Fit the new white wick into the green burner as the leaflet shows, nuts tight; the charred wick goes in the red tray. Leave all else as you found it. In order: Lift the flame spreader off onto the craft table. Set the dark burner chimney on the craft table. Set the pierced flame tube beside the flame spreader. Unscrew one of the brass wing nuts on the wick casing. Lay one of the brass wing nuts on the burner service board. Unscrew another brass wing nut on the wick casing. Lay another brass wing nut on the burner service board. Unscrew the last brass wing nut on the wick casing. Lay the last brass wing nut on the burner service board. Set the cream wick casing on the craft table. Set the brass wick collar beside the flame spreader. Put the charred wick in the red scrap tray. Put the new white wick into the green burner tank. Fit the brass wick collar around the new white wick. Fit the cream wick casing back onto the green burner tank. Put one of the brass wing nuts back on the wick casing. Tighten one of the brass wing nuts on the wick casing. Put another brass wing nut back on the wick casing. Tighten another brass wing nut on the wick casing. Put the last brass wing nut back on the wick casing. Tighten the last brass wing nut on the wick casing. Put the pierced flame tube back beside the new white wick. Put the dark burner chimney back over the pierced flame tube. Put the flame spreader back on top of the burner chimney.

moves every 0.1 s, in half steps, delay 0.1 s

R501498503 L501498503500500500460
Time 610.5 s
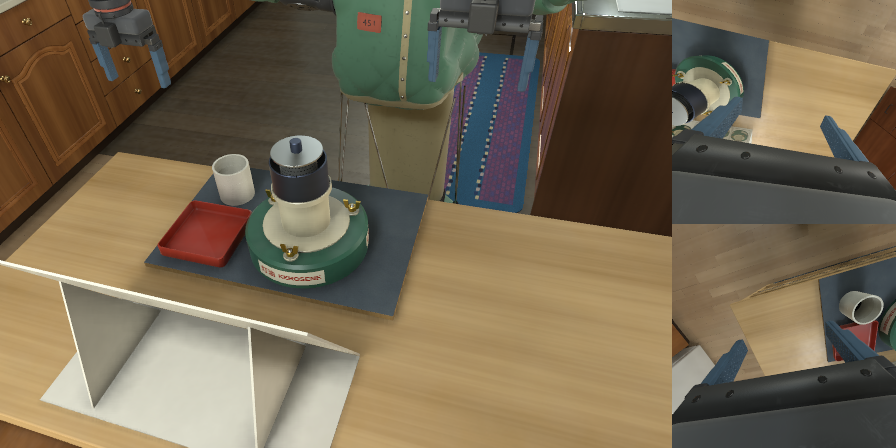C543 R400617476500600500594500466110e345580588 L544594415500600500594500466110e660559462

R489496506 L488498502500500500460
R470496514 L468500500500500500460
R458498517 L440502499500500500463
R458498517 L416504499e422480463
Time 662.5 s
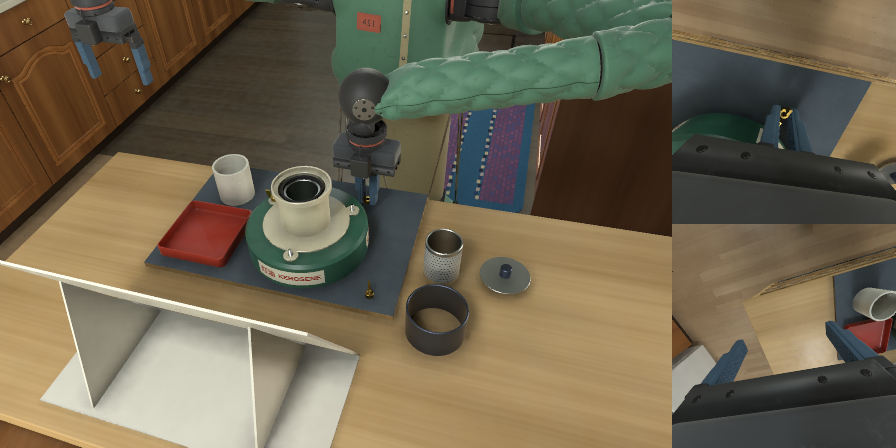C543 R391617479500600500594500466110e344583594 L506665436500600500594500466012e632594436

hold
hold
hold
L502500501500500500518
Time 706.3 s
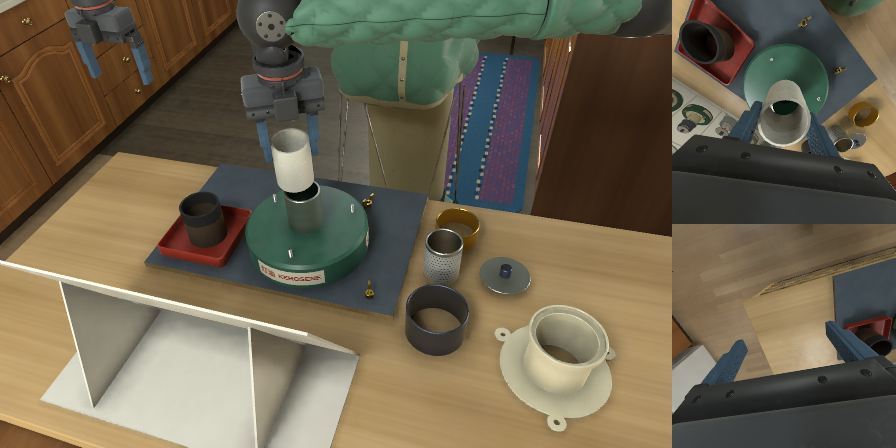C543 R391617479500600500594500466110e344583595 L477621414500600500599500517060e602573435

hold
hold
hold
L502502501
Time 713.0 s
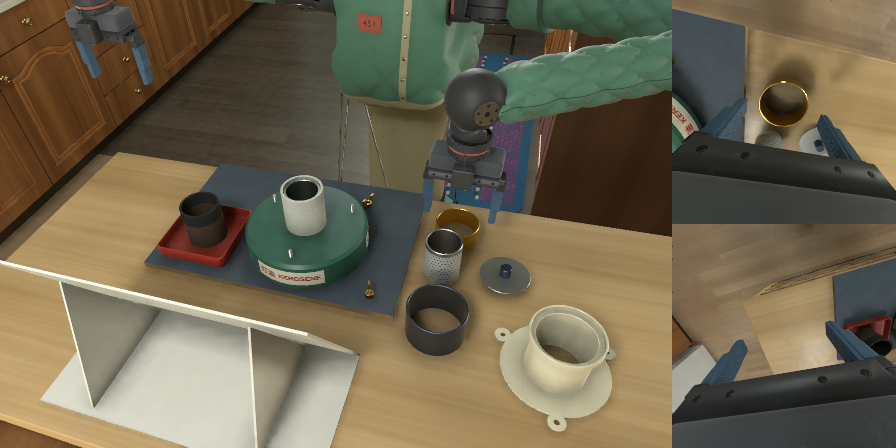C543 R391617479500600500594500466110e344583595 L545659415500600500594500466098e666600452

L502538501
L501522503
hold
hold
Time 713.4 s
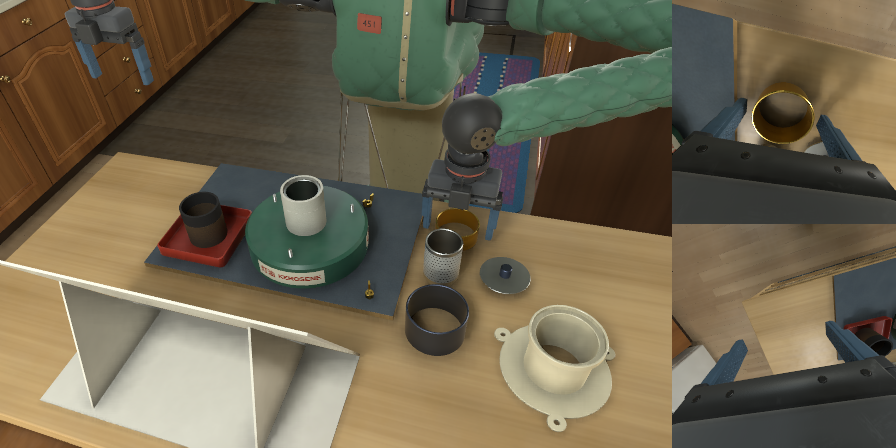C543 R391617479500600500594500466110e344583595 L545667415500600500594500466098e666602452

hold
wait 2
L502498501500500500460
L502498501500500500460
L501498503500500500460
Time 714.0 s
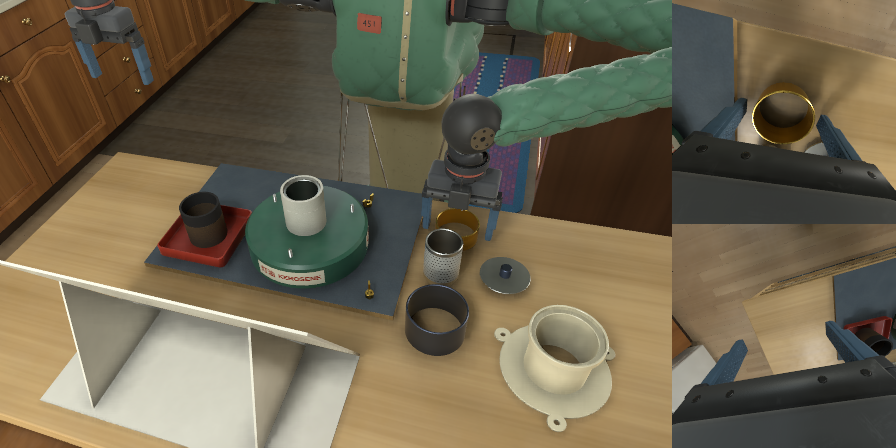C543 R391617479500600500594500466110e344583595 L544666415500600500594500466090e666602452

L501496503500500500460
L502496501500500500490
L502496501500500500490
L501484503500500500490
L501462503e491482496
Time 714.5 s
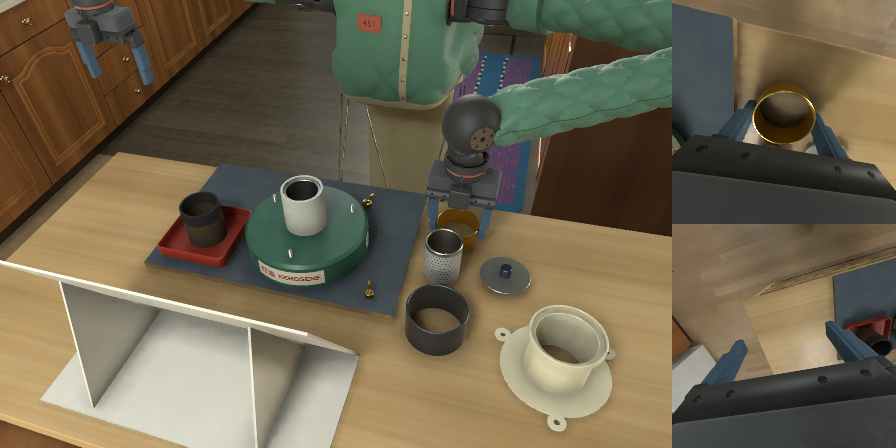C543 R391617479500600500594500466110e344583595 L545666415500600500594500466075e665602452

L497434501
L491410501
L480398500
L470396500e464460483
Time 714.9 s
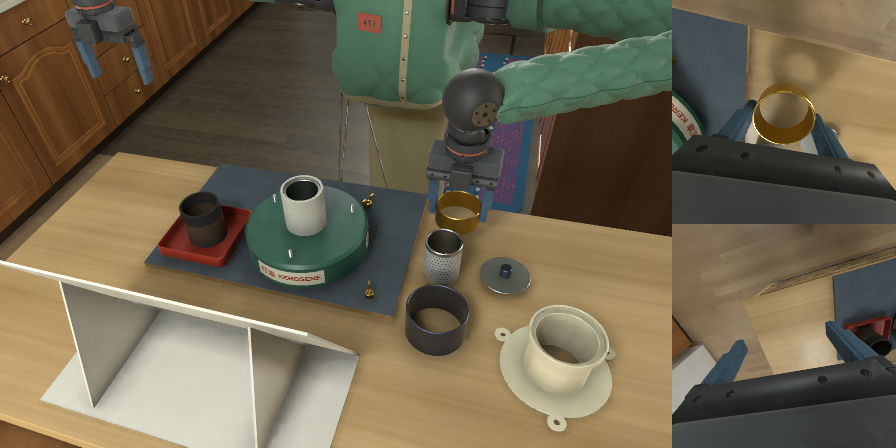C543 R391617479500600500594500466110e344583595 L543654415500600500594500466075e665597452

L455402499e447454476
L438414498e432454470
L422430495e418460463
L411448495e409472460
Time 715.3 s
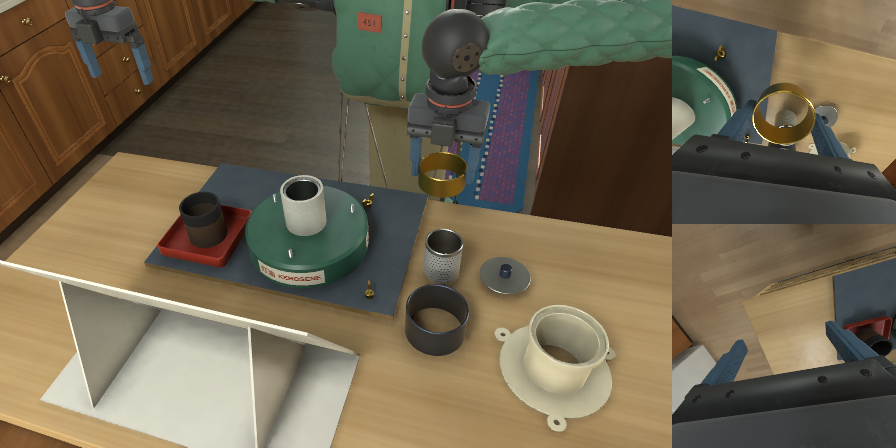C543 R391617479500600500594500466110e344583595 L531631415500600500594500466075e651584446

L402464496e402478459
L398482496e395482460
L396494495e394488464
L398504494e396498468
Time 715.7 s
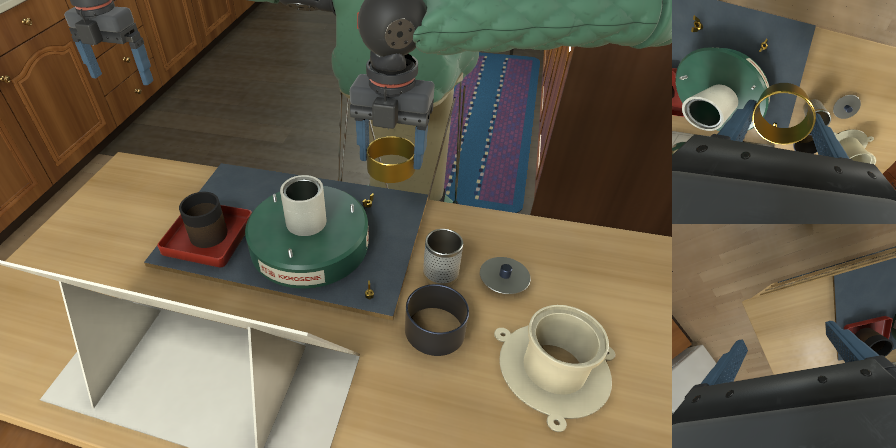C543 R391617479500600500594500466110e344583595 L512625413500600500594500466075e635580440

L400510495e395502471
L402512496e393502475
L415510497e406506480
L438504498e432510487
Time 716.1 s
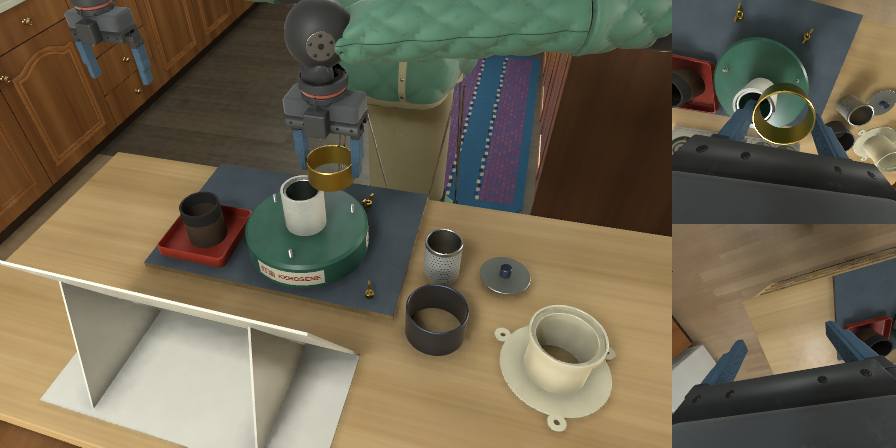C543 R391617479500600500594500466110e344583595 L486628412501600500594499466075e609578434

L465502501e454510491
L488500502e474510494
Le486506496
L504496500
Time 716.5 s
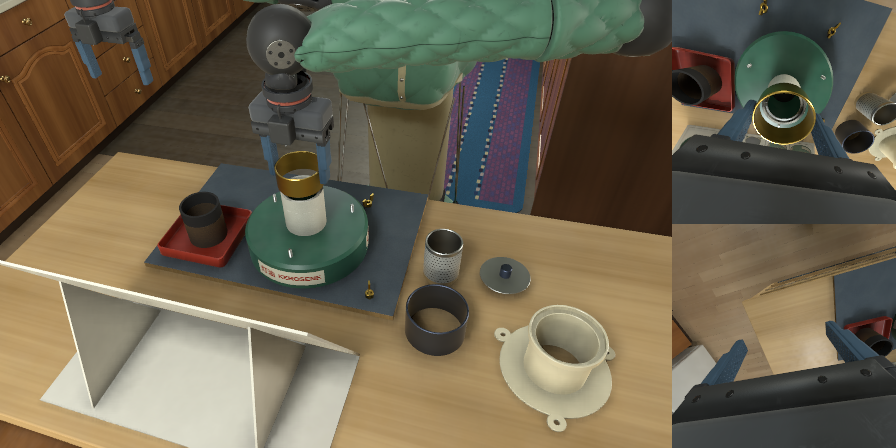C543 R391617479500600500594500466110e344583594 L479629412500600500594500466075e604579433

hold
hold
L502508501
L502522501
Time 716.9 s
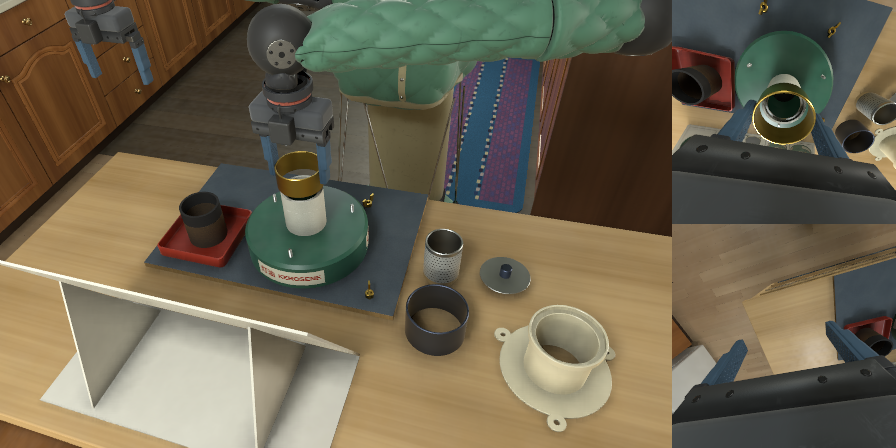C543 R391617479500600500594500466110e344583595 L479629412500600500594500466075e604579433

L502536501
L502542501
L502552501
L504558502
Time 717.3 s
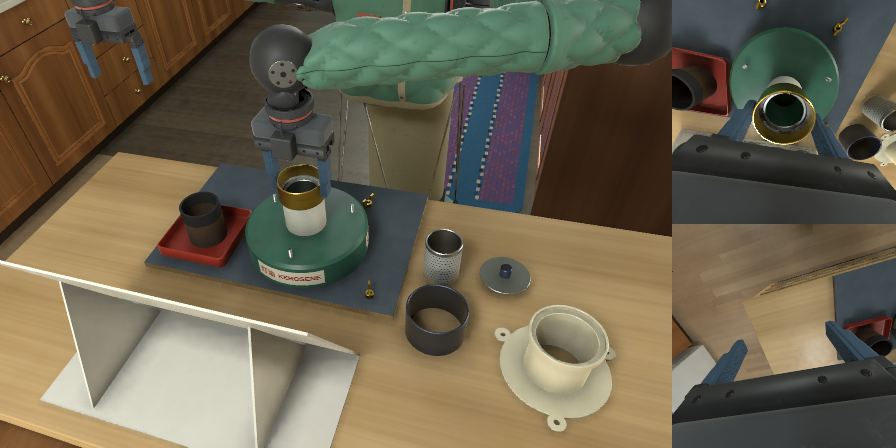C543 R391617479500600500594500466110e344583595 L479636411500600500594500466075e604582432

L504546502
L504530502e487518495
L504522502e489514495
L501516503e489516495
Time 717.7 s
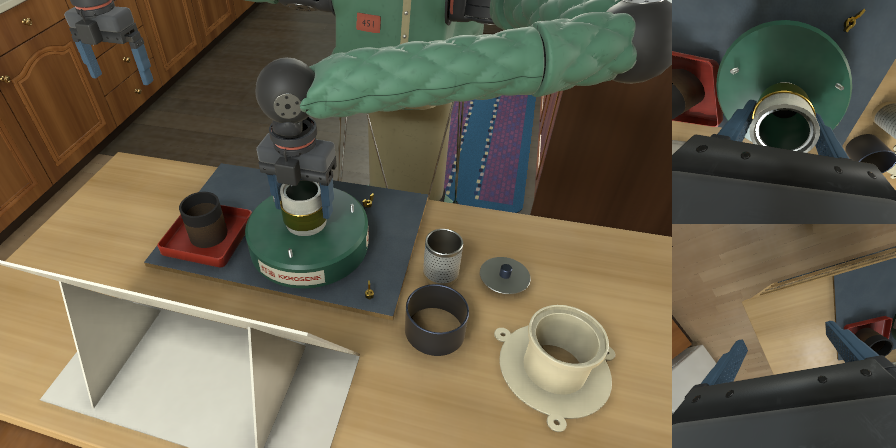C543 R391617479500600500594500466110e344583595 L479648411500600500594500466075e604588431

L501508503e489516495
Le486510496
hold
hold
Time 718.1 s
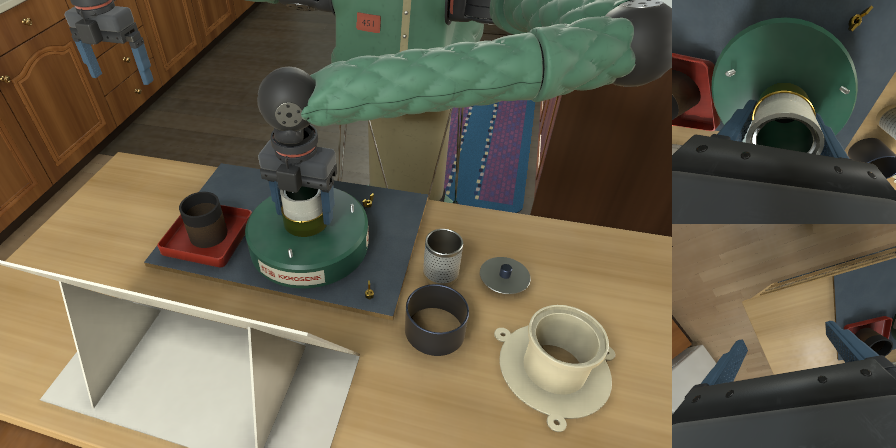C543 R391617479500600500594500466110e344583595 L479650411500600500594500466075e604588431

L502498501500502500518
hold
hold
hold
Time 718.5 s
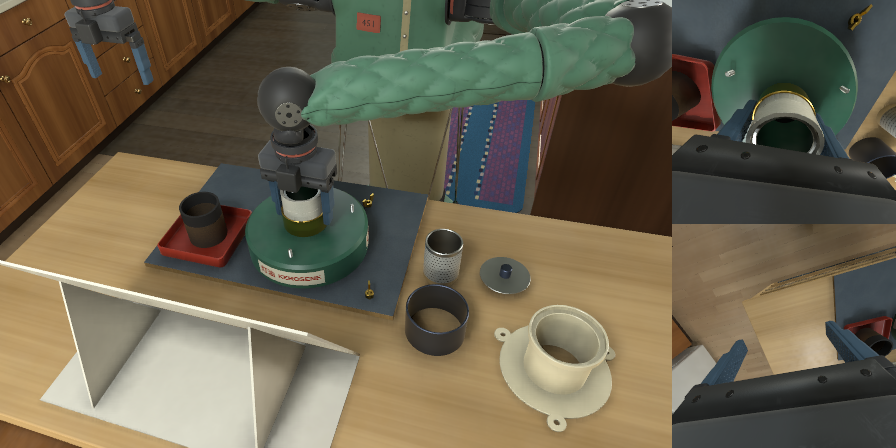C543 R391617479500600500594500466110e344583595 L479650411500600500594500465081e604588431

hold
hold
L504484502
L504464502
L504436502
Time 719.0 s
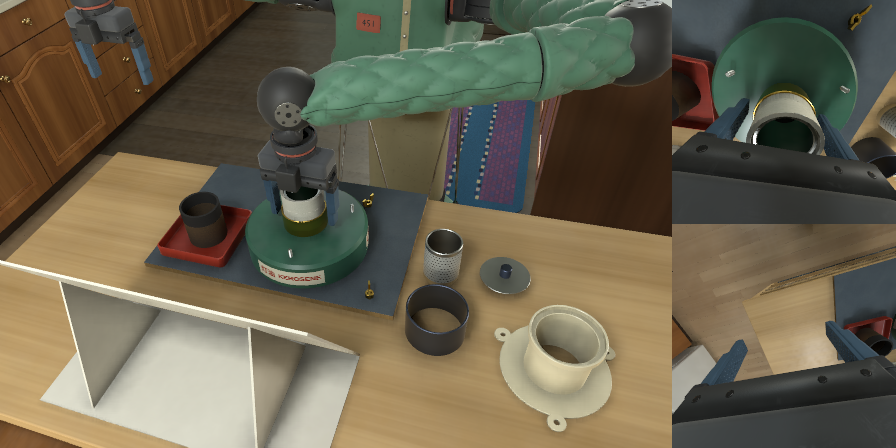C543 R391617479500600500594500466110e344583595 L479649411500600500594500465093e604588431

L502412501e486464507
L510406498500500500518
L521410487
L542436472
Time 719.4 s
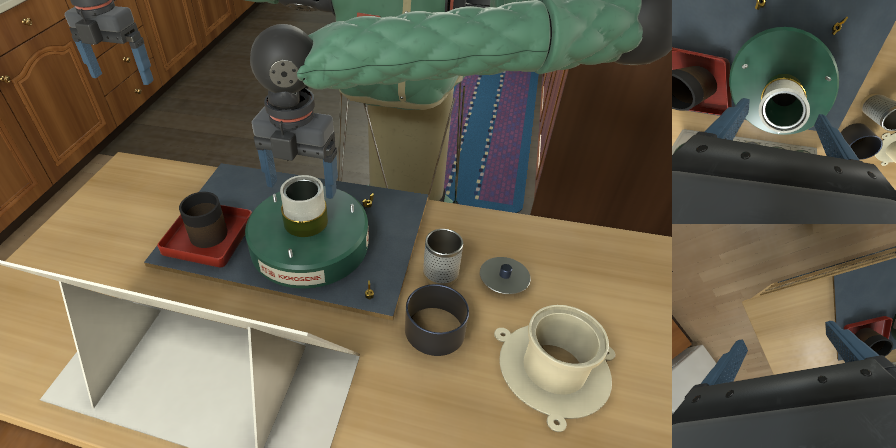C543 R391617479500600500594500466110e344583595 L480630411500600500594500465093e605579433

L567474454
L581500445e549516503
L585514442e550520504
L584518444e546524504
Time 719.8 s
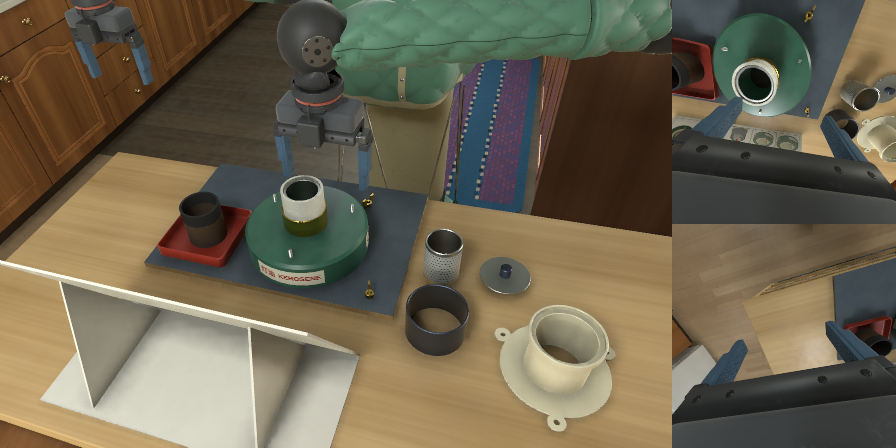C543 R391617479500600500594500466110e344582594 L494625400500600500594500465110e618580435

L585520442e545524506
L582516443
L585518442
L587520441
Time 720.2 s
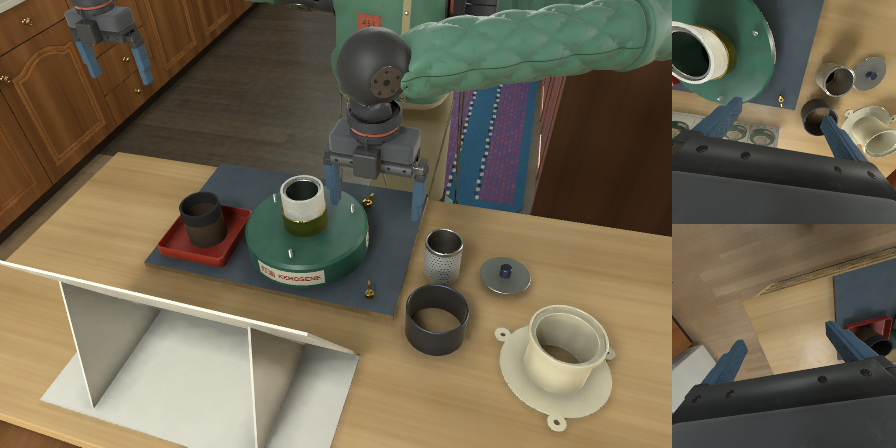C543 R391617479500600500594500466110e344583595 L509629389500600500594500465110e627583437

L586518440
L585518442e530520506
L585520442e527516507
L585518442500498500500
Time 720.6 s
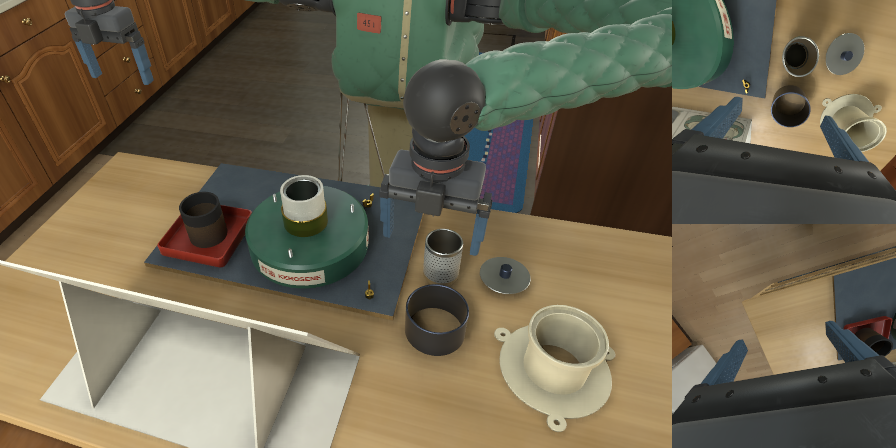C543 R391617479500600500594500466110e344583595 L528634376500600500594500465110e638588439

L582518443
L585518442
L585518442
L582518443e508514501
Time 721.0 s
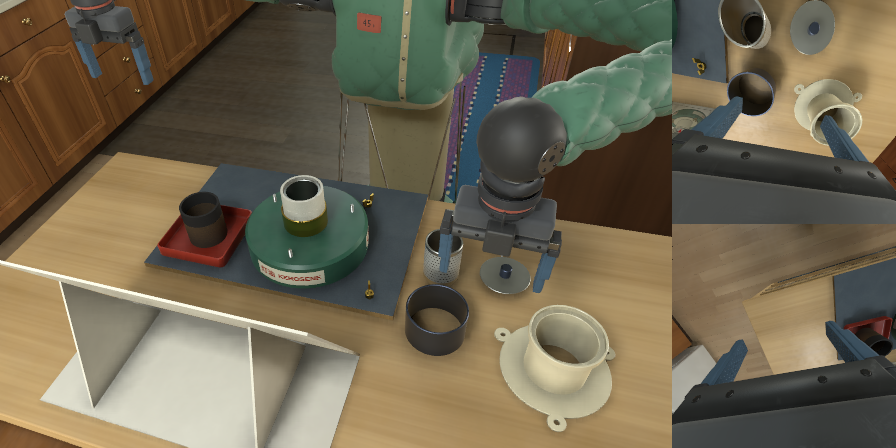C543 R391617479500600500594500466110e344583595 L546639362500600501594501466110e645592442

L582518443e504512500
L569514453
L553510466
L533504479
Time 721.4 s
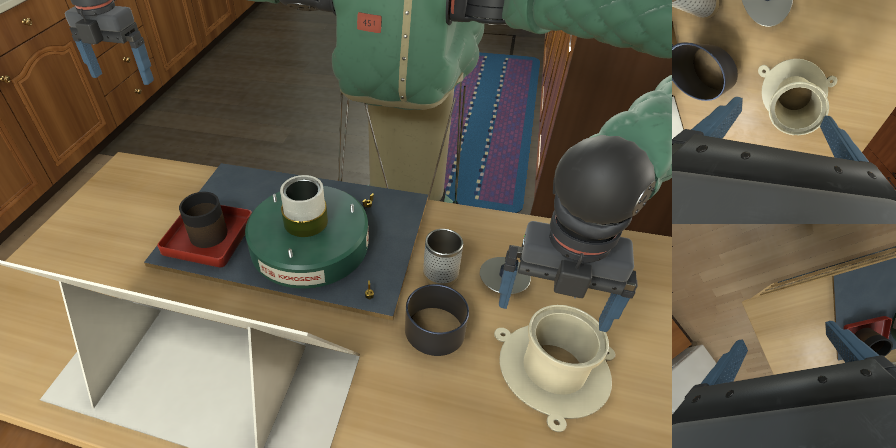C543 R391617479500600500594500466110e344583595 L563643350500600501594501466110e650595443

hold
hold
hold
hold
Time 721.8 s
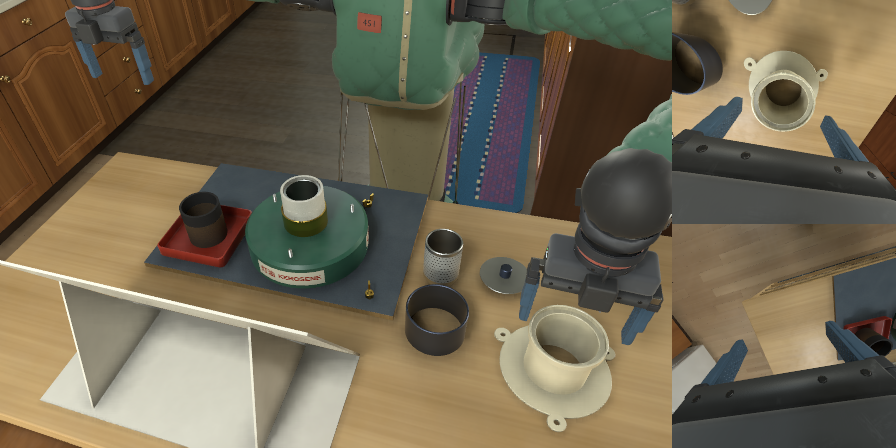C543 R391617479500600500594500466110e344583595 L567644347500600500594500466110e650595444

hold
hold
L499498502
hold
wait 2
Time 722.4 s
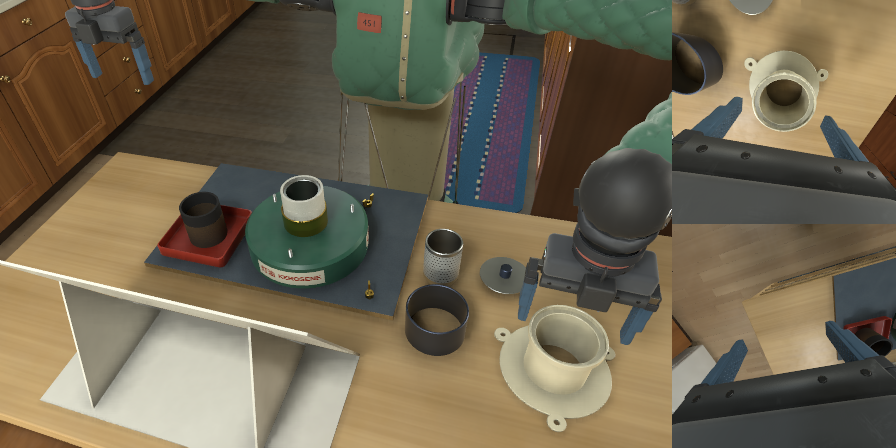C543 R391617479500600500594500466110e344583595 L567644347500600500594500466110e650595444

L501518503
L501538503
L501544503
L501536503
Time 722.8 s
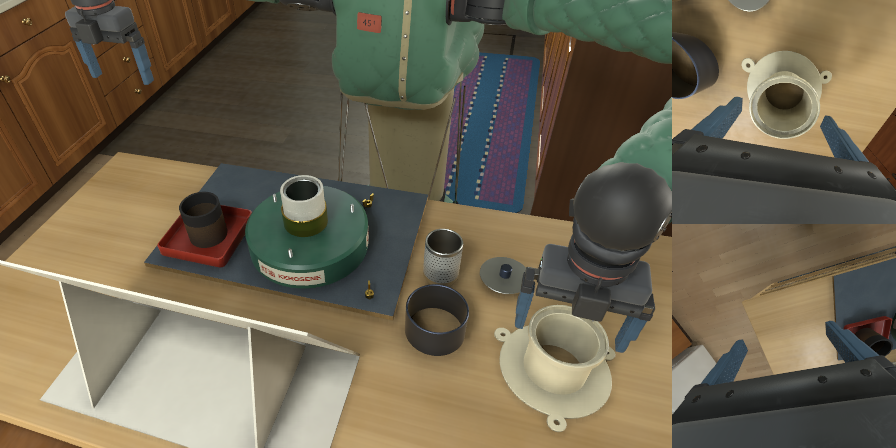C543 R391617479500600500594500466110e344583595 L567650347500600500594500466110e651597443

L501520503
hold
hold
hold
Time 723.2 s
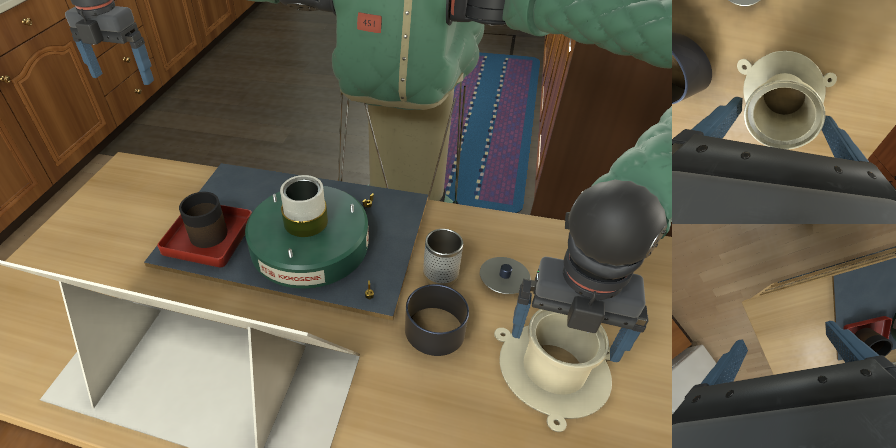C543 R391617479500600500594500466110e344583595 L567654347500600500594500466110e651600443

hold
L501498503500500500460
L501498503500500500460
L502498501500500500460
L501496503500500500460
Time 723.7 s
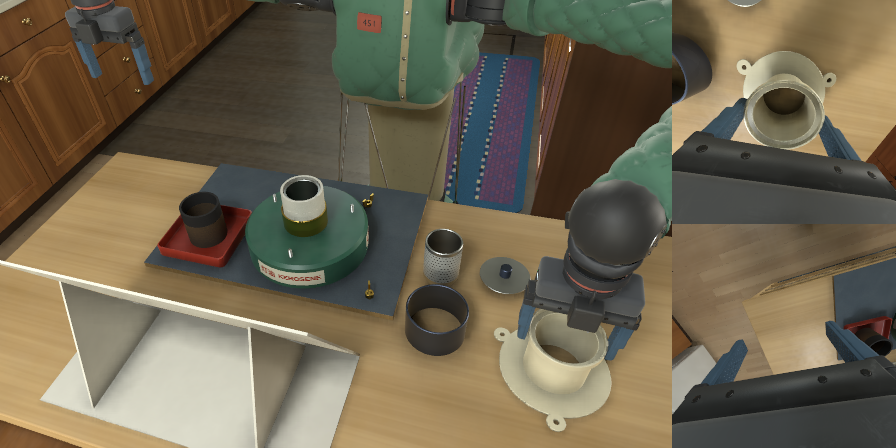C543 R391617479500600500594500466110e344583595 L567654348500600500594500466096e651600443

L499496502500500500490
L499496502500500500490
L501484503500500500490
L501464503
L495436507e481476494
L483412515e476464494
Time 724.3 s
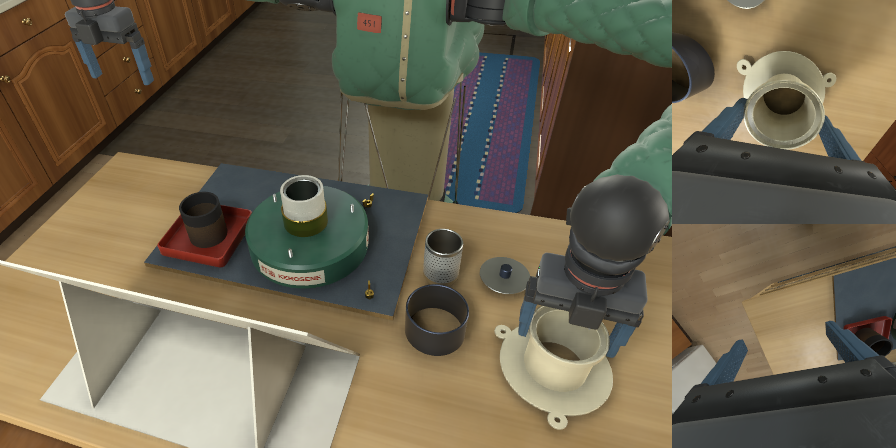C543 R391617479500600500594500466110e344583595 L567651348500600501594500466096e651599443

L468404526e471464492
L452414536e469470491
L437432547e467474491
L427450554
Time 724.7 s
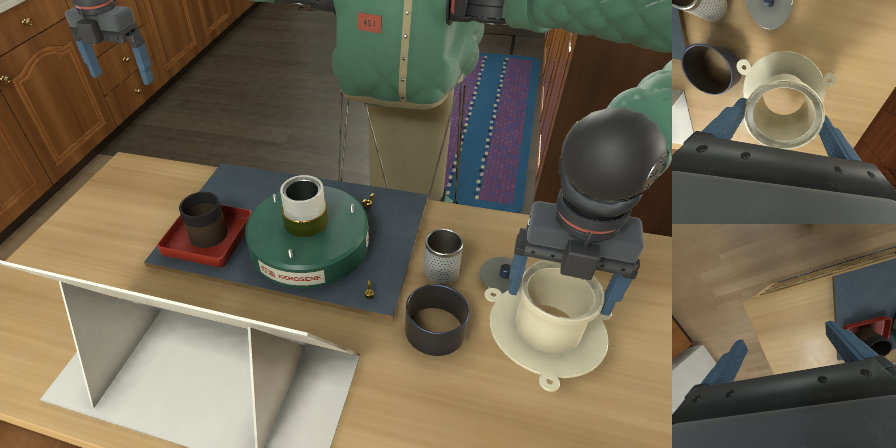C543 R391617479500600500594500466110e344583595 L560633352500600500594500466096e648590444

L421462558
L421468560
L420470562
L420472562500502500500e452482484
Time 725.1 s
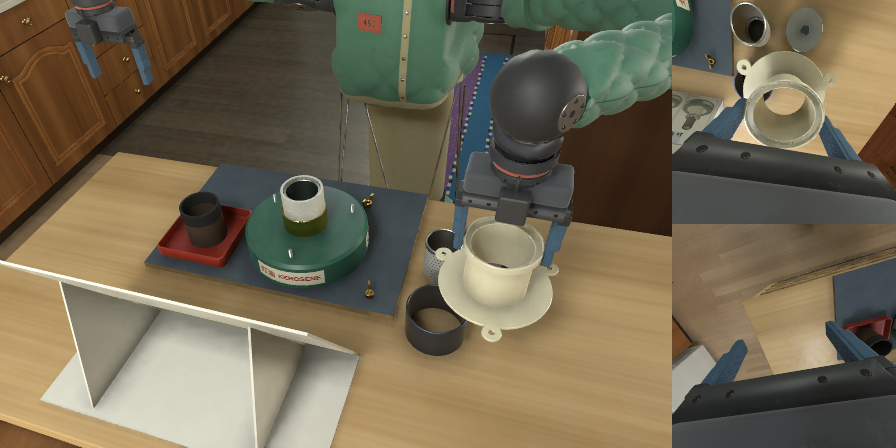C543 R391617479500600500594500466110e344583595 L541624366500600500594500466096e641585441

L420472562e450478485
L421470560e448482485
L420470562e442486482
L421472558e442486484
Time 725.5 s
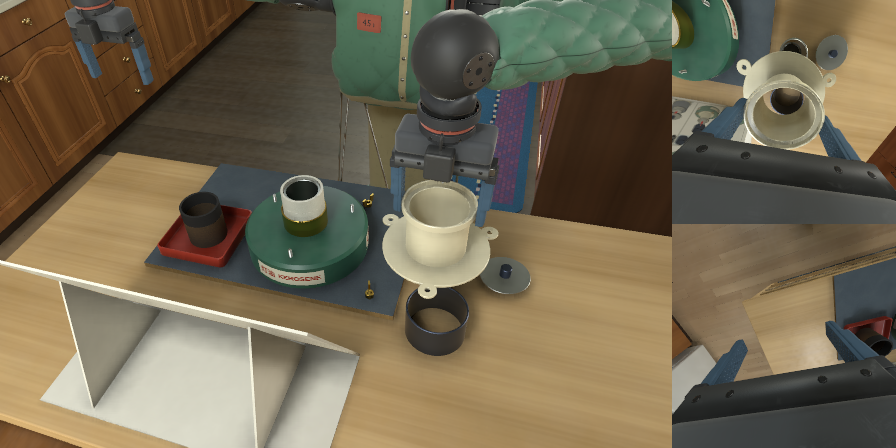C543 R391617479500600500594500466110e344583595 L525619378500600500594500465096e635581440

L421472560e439486485
L423470559e436484486
L423470561e434482487
L423470561e433482489
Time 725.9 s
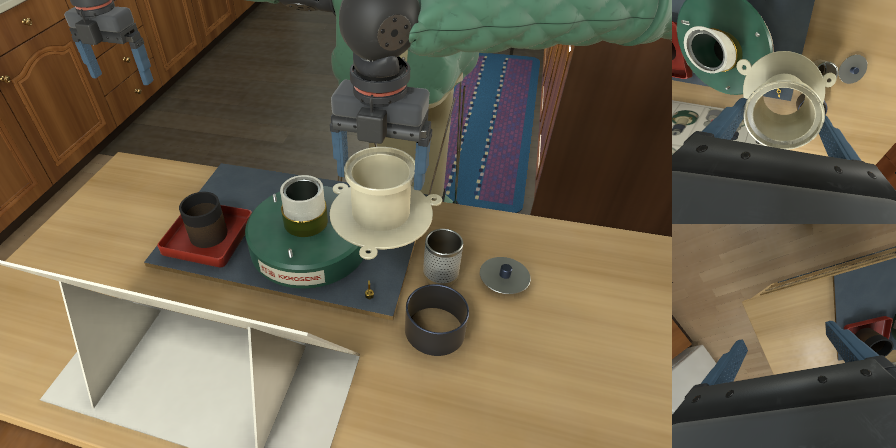C543 R391617479500600500594500466110e344583595 L505613393500600500594500465096e621575437

L421472560e428480491
L421472560
L429486557
L441512547
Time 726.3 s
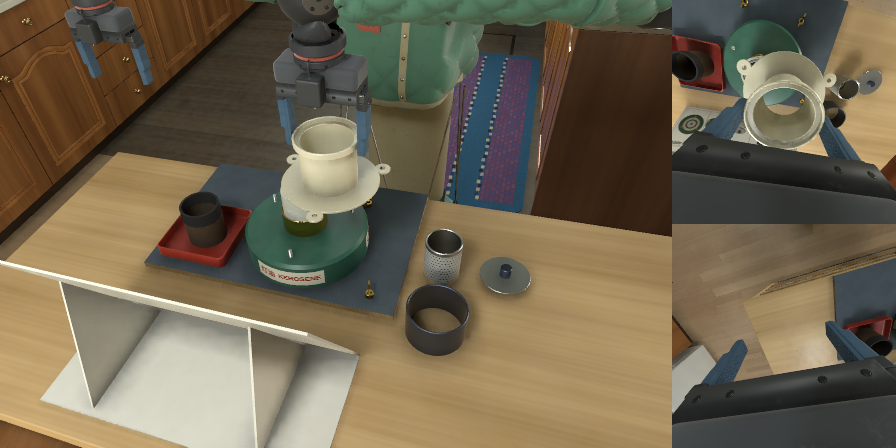C543 R391617479500600500594500466110e344583595 L489608404500600500594500465096e610570437

L457532534
L480538516
L495530507e488518493
L503512503e489510495
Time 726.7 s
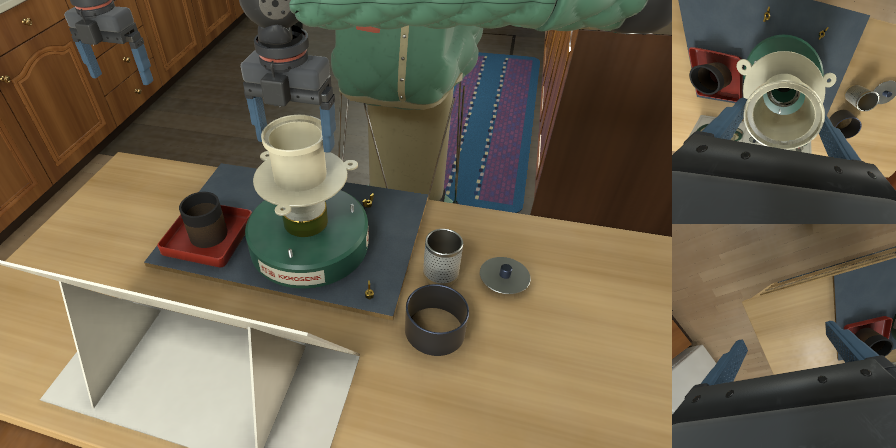C543 R391617479500600500594500466110e344583594 L479614411500600500594500465096e603572435

Le488504497
hold
hold
hold
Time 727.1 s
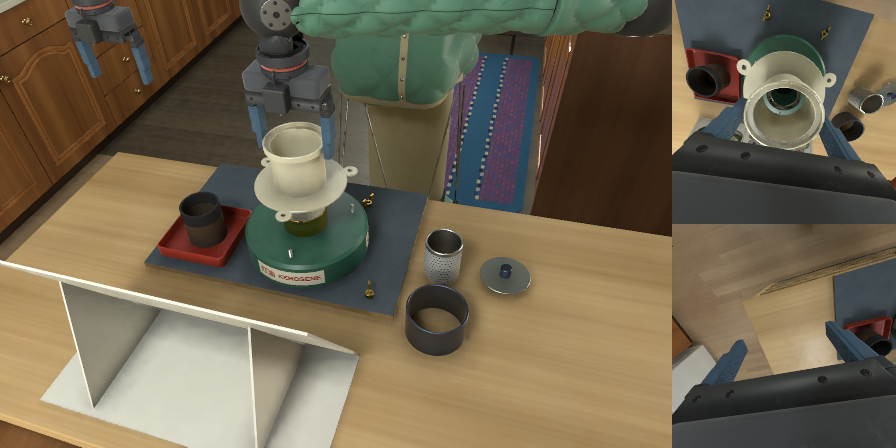C543 R391617479500600500594500466110e344583595 L479616412500600500594500465096e603572435

hold
L506496500
L506496500
hold
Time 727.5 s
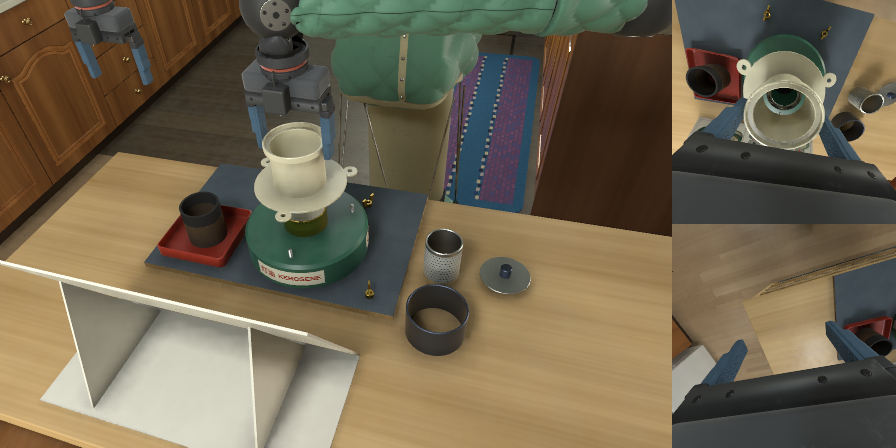C543 R391617479500600500594500466110e344583595 L479616411500600500594500465096e603572435

hold
L501518503
L501542503
L504560502
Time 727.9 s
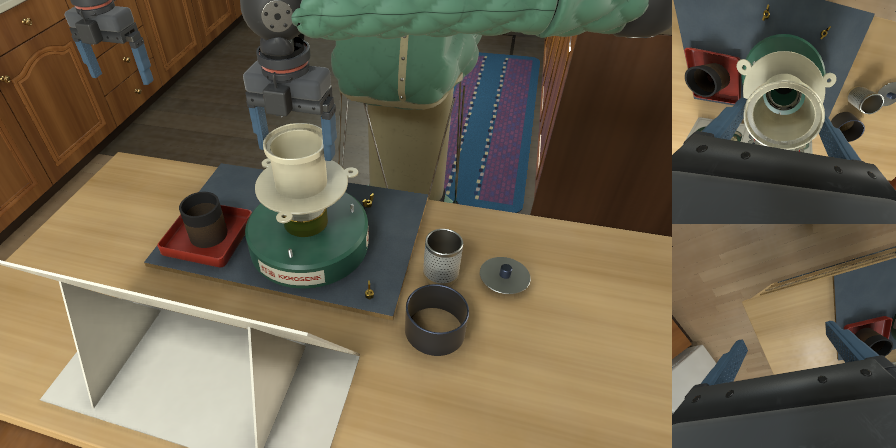C543 R391617479500600500594500466110e344583595 L479618411500600500594500465096e603573435

L504568502
L504558502e491532490
L504540502e490520494
L504526502
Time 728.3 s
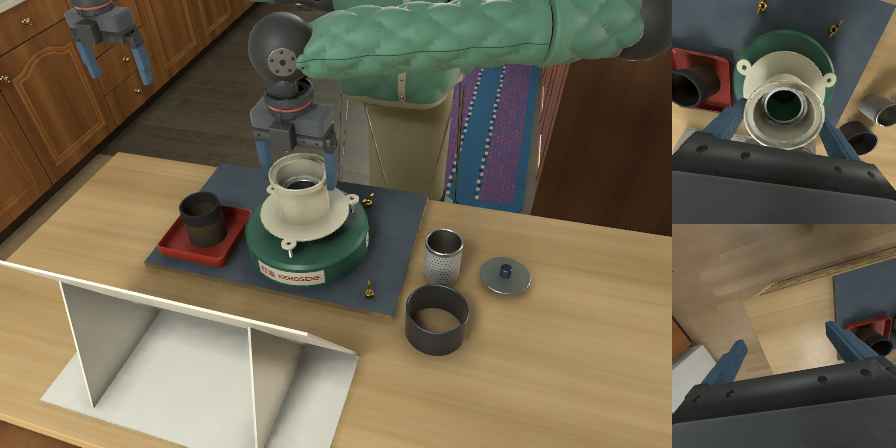C543 R391617479500600500594500466110e344583595 L479632411500600500594500465096e604580433

L503520503
L504510502
hold
hold
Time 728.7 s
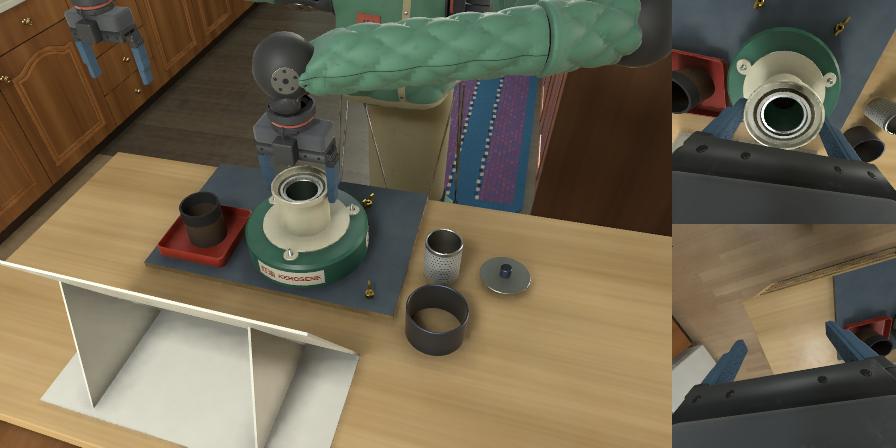C543 R391617479500600500594500466110e344583595 L479637411500600500594500465096e604582432

L502498501
hold
hold
L502498501500500500514
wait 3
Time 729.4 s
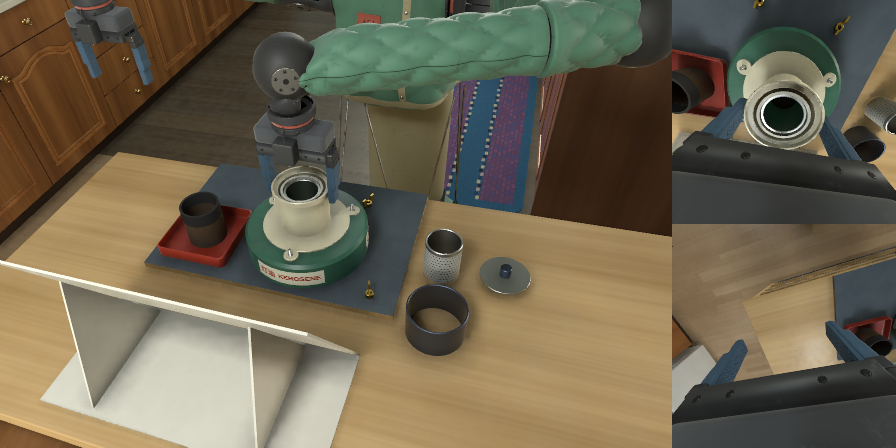C543 R391617479500600500594500466110e344583595 L479637411500600500594500465107e604582432

L504486502
L504462502
L504434502500498500500
L504410502500496500500
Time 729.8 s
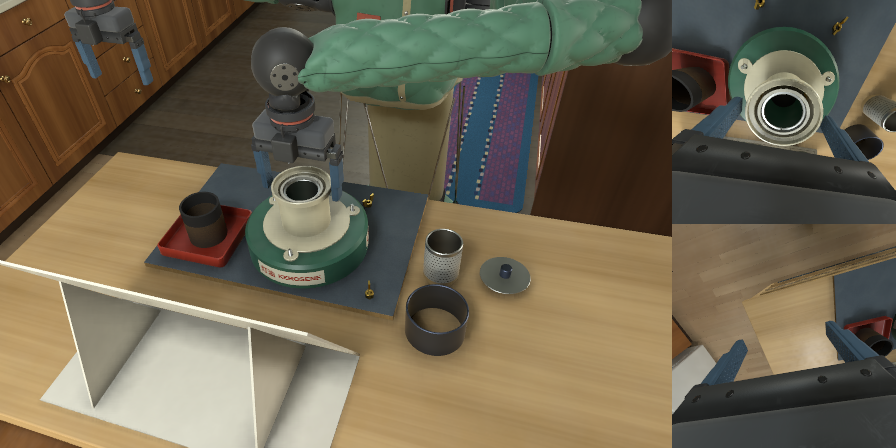C543 R391617479500600500594500466110e344583595 L479634411500600500594500465110e604581433

L504394500500490500500e486458512
L508390497500480500500e483450515
L512400492500464500500e485452515
L515412485500444500500
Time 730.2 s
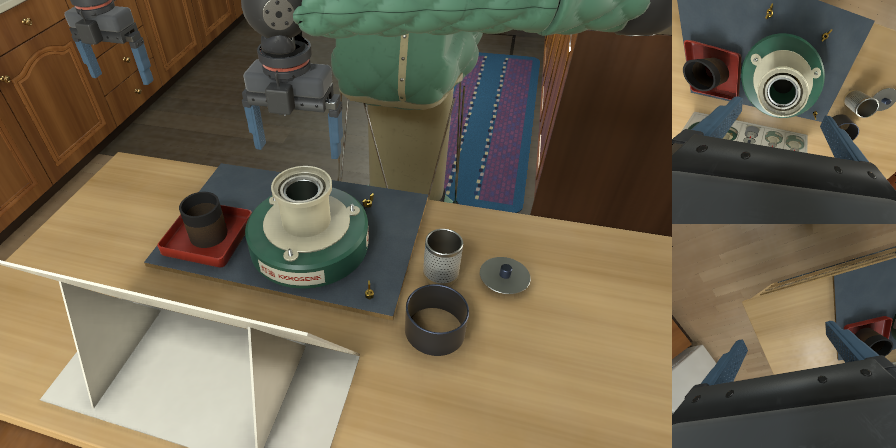C543 R391617479500600500594500466110e344583595 L480610410500600500597500477110e604568437

L520434478500424500460
L526470474500410500460
L529500471500402500460e504486506
L528522470500400500460e505490504
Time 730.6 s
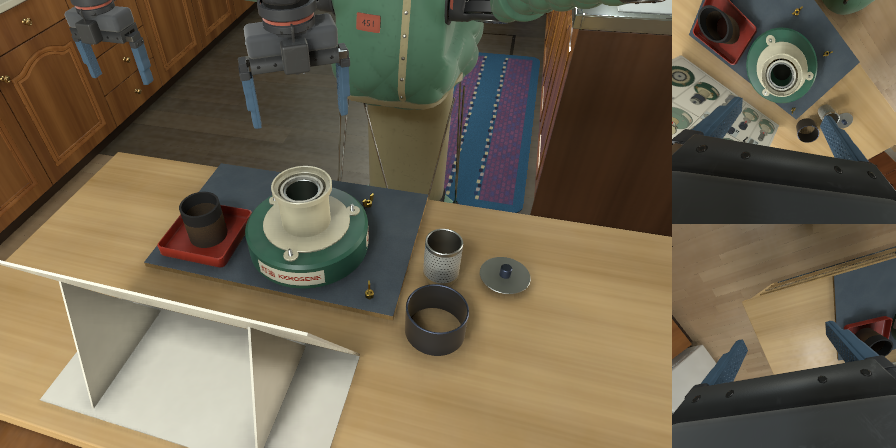C543 R391617479500600500594500466110e344583594 L483600406500600500596500527107e605562439

L526538474500402500460e504502500
L527552472500398500464e505508498
L527560472498398499500e505510498
L527566472498400499500e504514495
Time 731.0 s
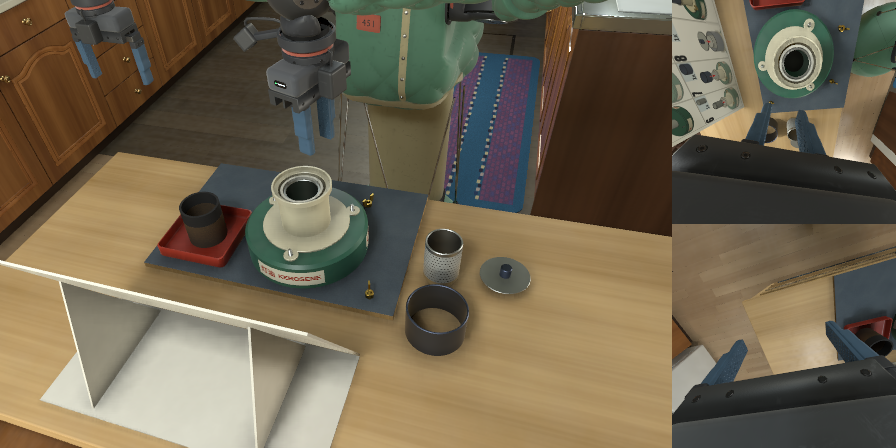C543 R391617479500600500594500466110e344583595 L489608400500600501550499586030e609560441

L527572472500400500500e503518493
L527576472499400502500e499518491
L527574472499402502500e497516492
L527572472500402500500
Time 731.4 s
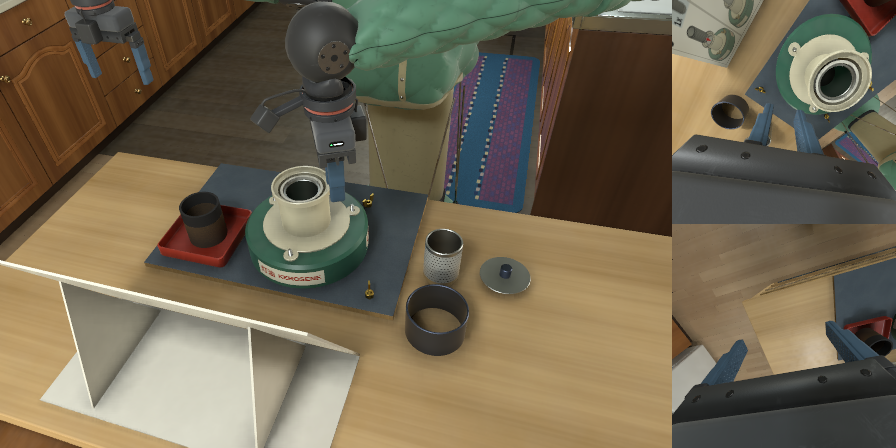C543 R391617479500600500594500466110e344583595 L494627392500600500467500594030e613563440

L526572474500400500500
L527576472500398500500
L529574473500400500500e487518490
L527574472500402500500e482514490
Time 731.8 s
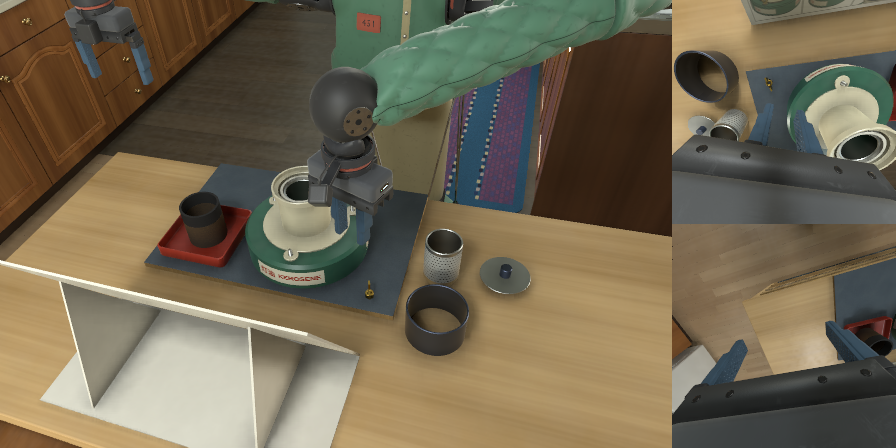C543 R391617479500600500594500466110e344583595 L499641387500600501416499554030e613565439

L522560479498416499500
L518544484498438499500
L512526492500464500500
L506510496500484500500
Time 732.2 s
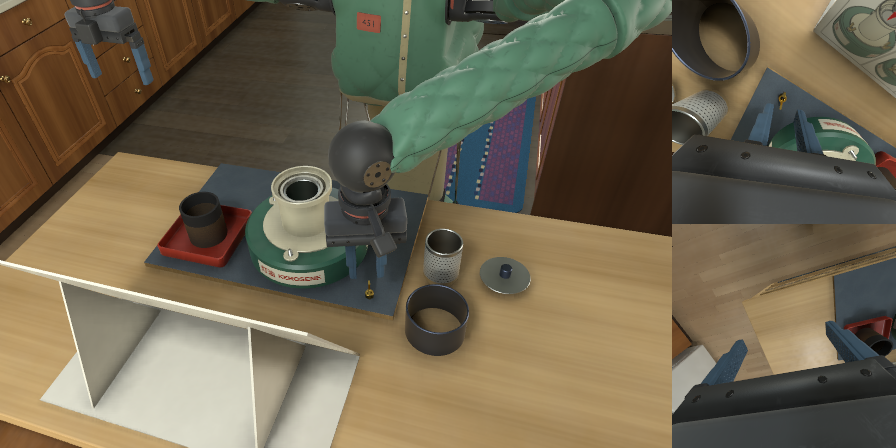C543 R391617479500600500594500466110e344583595 L504656381500600500400500491030e613567439

hold
hold
hold
hold
L503516503
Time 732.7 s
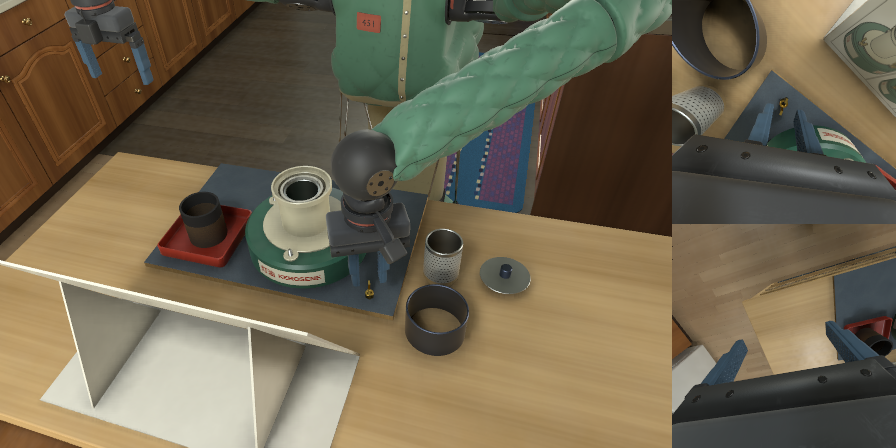C543 R391617479500600500594500466110e344583595 L504657381500600500401500488030e612567439

L503536503
L504542502
L502534501
L502518501
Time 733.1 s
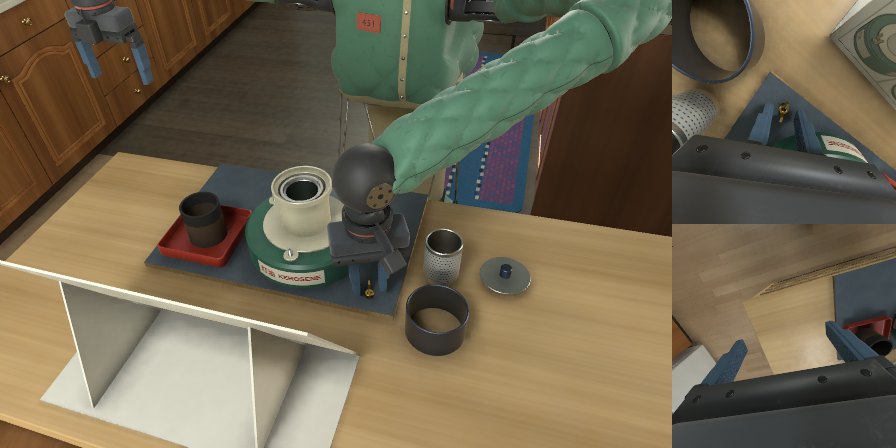C543 R391617479500600500594500466110e344583595 L504664381500600500401500488030e612571437

hold
hold
hold
hold
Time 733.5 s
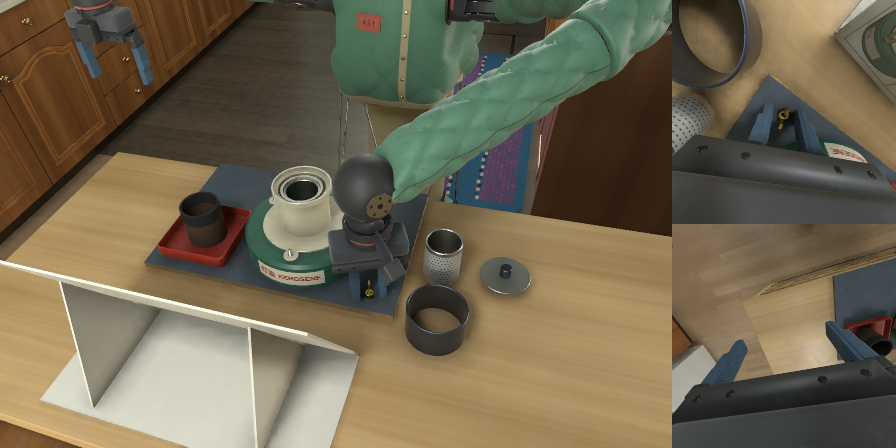C543 R391617479500600500594500466110e344583595 L504666381500600500401500488030e612571437

L502498501500500500470
hold
hold
hold
